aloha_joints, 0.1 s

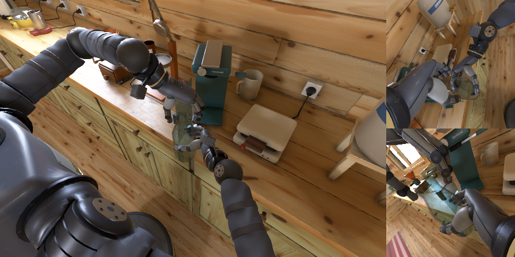R joints 25 75 -39 128 111 -24 32, 415 -128 128, -20 88 -42, 98 22 0, 70, tips 15 2 124, 21 86 125, 4 88 125, -12 91 121, -28 85 110. L joints 100 9 -77 107 76 -77 51, 415 -134 227, 0 0 -100, -64 77 0, 65, tips 15 -7 125, 21 -87 126, 4 -87 126, -12 -86 122, -28 -88 110. Torso joints 704. Camera 116 -396 630, 53 40 -75, 60 -80 0
[1.752, 0.159, -1.340, 1.859, 1.328, -1.341, 0.883, 0.68, 0.015, -0.007, 0.125, 0.021, -0.087, 0.126, 0.004, -0.087, 0.126, -0.012, -0.086, 0.122, -0.028, -0.088, 0.110, 0.437, 1.305, -0.678, 2.237, 1.937, -0.423, 0.551, 0.73, 0.015, 0.002, 0.124, 0.021, 0.086, 0.125, 0.004, 0.088, 0.125, -0.012, 0.091, 0.121, -0.028, 0.085, 0.110, 0.704]

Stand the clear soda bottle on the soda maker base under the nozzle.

[1.755, 0.159, -1.338, 1.856, 1.332, -1.343, 0.882, 0.69, 0.015, -0.005, 0.125, 0.021, -0.088, 0.126, 0.004, -0.088, 0.126, -0.012, -0.088, 0.122, -0.027, -0.089, 0.109, 0.437, 1.306, -0.678, 2.238, 1.937, -0.423, 0.552, 0.57, 0.015, 0.020, 0.124, 0.021, 0.076, 0.125, 0.004, 0.082, 0.124, -0.012, 0.089, 0.122, -0.028, 0.084, 0.110, 0.704]
